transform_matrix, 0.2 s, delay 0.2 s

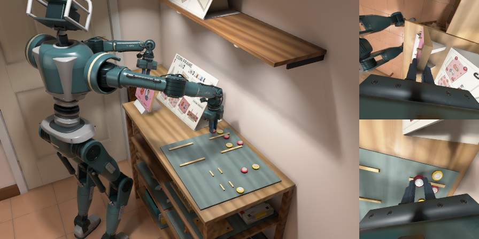R 403 -563 861, 0 0 -100, 100 -6 0, 22. L 481 -45 950, -37 -4 -93, 84 -44 -31, 12. Base. Camera -857 -1281 1879, 67 49 -55, 59 -81 -1
right matrix: 0.061 0.998 0.000 0.403 0.998 -0.061 -0.003 -0.563 -0.003 0.000 -1.000 0.861; gripper: 0.022
left matrix: 0.398 0.840 -0.368 0.481 0.896 -0.443 -0.042 -0.045 -0.198 -0.313 -0.929 0.950; gripper: 0.012
base: 0.000 0.000 0.000

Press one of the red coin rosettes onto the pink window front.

right matrix: 0.350 0.936 0.034 0.376 0.936 -0.349 -0.040 -0.511 -0.025 0.046 -0.999 0.887; gripper: 0.000
left matrix: 0.397 0.841 -0.368 0.481 0.896 -0.442 -0.042 -0.045 -0.198 -0.313 -0.929 0.942; gripper: 0.000
